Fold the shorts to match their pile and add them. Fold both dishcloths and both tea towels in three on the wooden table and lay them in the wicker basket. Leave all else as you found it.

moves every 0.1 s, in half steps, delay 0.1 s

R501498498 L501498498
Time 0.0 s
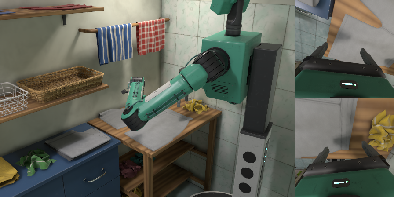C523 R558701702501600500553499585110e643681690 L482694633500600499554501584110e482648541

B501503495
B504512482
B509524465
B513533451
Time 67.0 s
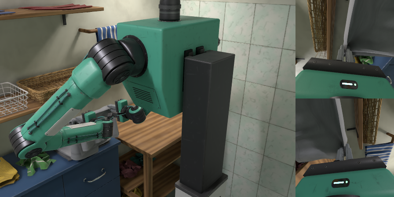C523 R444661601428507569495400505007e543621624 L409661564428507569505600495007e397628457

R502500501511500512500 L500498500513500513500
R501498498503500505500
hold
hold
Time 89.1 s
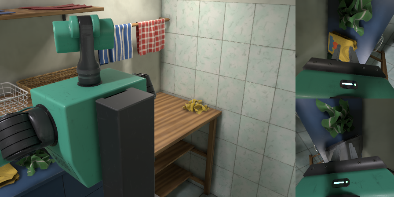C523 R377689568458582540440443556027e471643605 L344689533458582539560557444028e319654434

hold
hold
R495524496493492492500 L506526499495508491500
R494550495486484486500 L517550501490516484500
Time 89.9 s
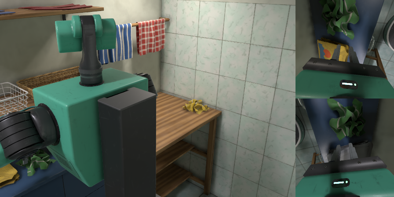C523 R375703568466592520424461552027e472645605 L349704534479592533558539429028e320656433

R488538498484482485500 L509536508487516482500
R489536501485482483500 L507534508484514482500
R489534504484484482500 L505532509483514483500
R488530506484484482500 L504528511484514485500
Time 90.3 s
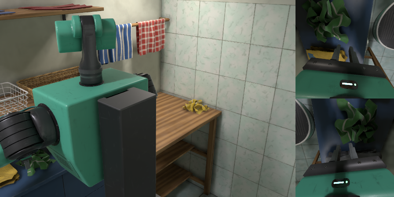C523 R372712568477597504414478545027e469645604 L350712536495597523554522419028e321657437

R485528509487484482500 L501526511484512485500
R484526510488484483500 L497524513484512485500
R484522510485484483500 L496520515484512485500
R484516510487486484500 L494514513486512486500
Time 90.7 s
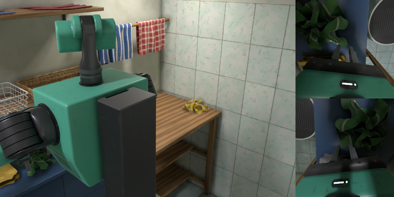C523 R369718571491599491407495535027e461646601 L349718540508599511548505412028e322657444

R491508505493492489500 L497506507492508491500
hold
R504496498500500500500
hold
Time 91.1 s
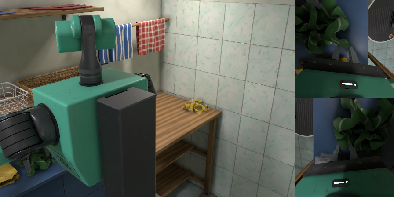C523 R367719571496599487405500532027e458646600 L349719541513599507545500410028e323657447

hold
R500500500
R500506497 L498508499
R500518497500498500500 L496522499499500502500
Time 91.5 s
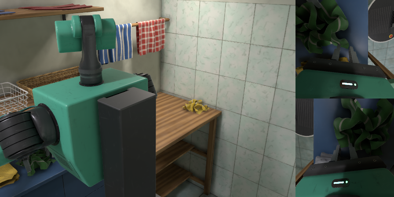C523 R367720571496599487405500532027e458646600 L349719541513599507545500411028e323657447

R500524497e492506494 L496530499
R500526497 L497530500
R501518498 L498520499
R501508498 L501506498
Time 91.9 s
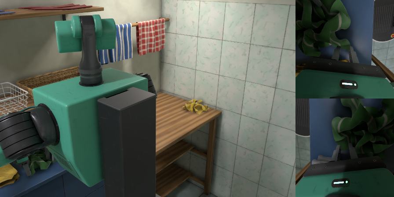C523 R367726571496599487405500531027e457648599 L348726541512599506545500410028e324659447

hold
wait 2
L501500498
R501502498 L501502498
R503504497 L503504500
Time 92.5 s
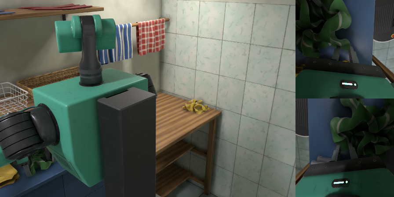C523 R367726571496599487405500531027e457648599 L348726541512599506545500411028e324659447

R503504497 L503504500
R501506498 L501504498
R501506498500500500500
R501504498500500500491 L501504498500500500490
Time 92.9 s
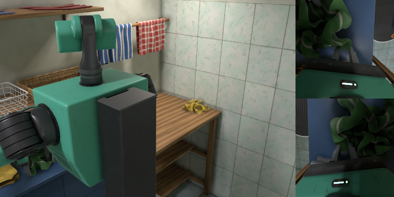C523 R367726571495599487405500531027e457648598 L348726541512599506545500411028e325659447

L501504498500500500490
hold
R504506498 L500504500500500500503
R504504498498500499494 L500504500500500500495
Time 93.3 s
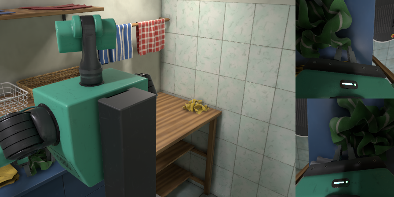C523 R367726571495599487405499531018e457648599 L348727541512599506545500410018e325659447

hold
hold
R503506497
R503506497501500498495 L501502498500500500494
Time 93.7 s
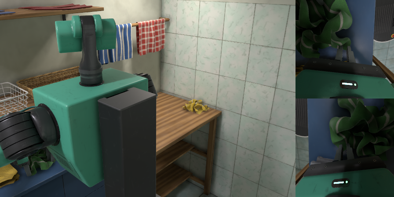C523 R367726571495599487405499531012e457648598 L348727541512599506545500410014e325659447

R504504498
R504504498498500499503 L501504498500500500504
hold
R503506500500500500495 L501504498502500501495
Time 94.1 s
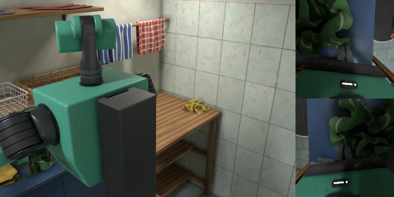C523 R367726571495599487405499531007e457648598 L348727541512599506545500410008e325659448

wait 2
R504504498
hold
R504506498 L501502498
hold
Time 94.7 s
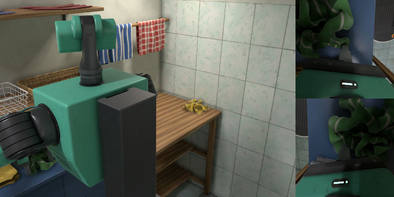C523 R367726571495599487405499531000e457648599 L348727541512599506545500410000e325659447

L501504498
R504504498
hold
hold
R504506498
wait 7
R504504498
hold
hold
R503506500
L501502498
R504506498
L501504498
hold
hold
hold
hold
hold
R504504498
hold
hold
R501506498
hold
hold
hold
R504504498
hold
hold
R503506500
hold
hold
hold
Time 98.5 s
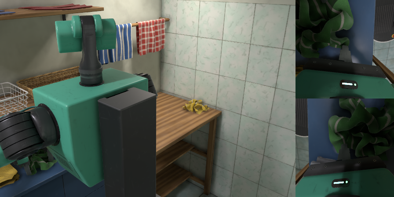C523 R367726571495599487405499531000e457648598 L348727541512599506545500410000e325659447

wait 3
R503504500
hold
hold
R503506497
hold
R503504500
hold
hold
R504494498507500495512
R508488499513502493526
R511486499516502493500
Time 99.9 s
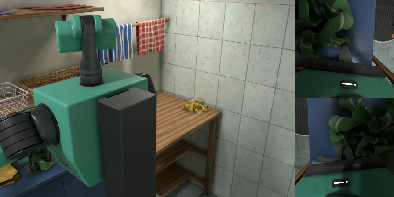C523 R368725571498600492405500532026e456647599 L348727541512599506545500410000e325659447

R516486500517500495500
R511492499510500498500
hold
hold
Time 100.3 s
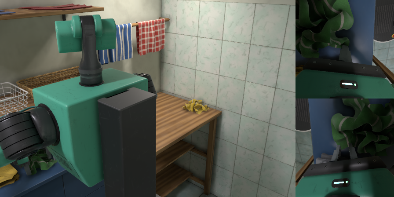C523 R370724571500600499405500532026e455646599 L348727541512599506545500410000e325659447

R501498498
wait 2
R504508501503500500497
R509516502503498500497
R507514501
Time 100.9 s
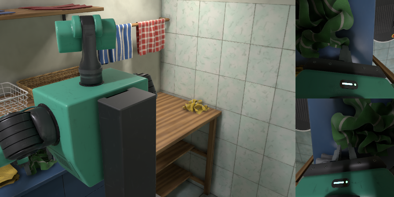C523 R370725571500600500405500531023e455646599 L348727541512599506545500410000e325659447

R504504501
hold
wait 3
R501500498
R501504498
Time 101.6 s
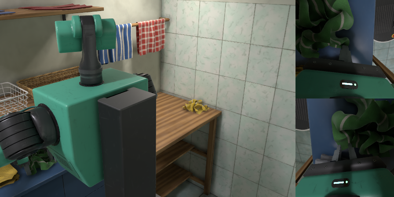C523 R371726571500600501405500531023e456647599 L348727541512599506545500410000e325659447

R500508500
R500508500
hold
hold
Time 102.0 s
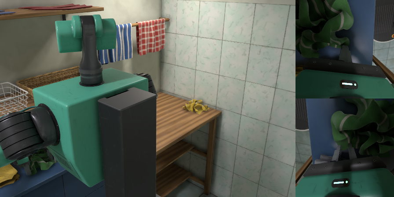C523 R371727571500600501405500531023e455647599 L348727541512599506545500410000e325659447

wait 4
R503506500
hold
hold
R501506498499500502500
R501506498502500504500
R500506500502500504500
hold
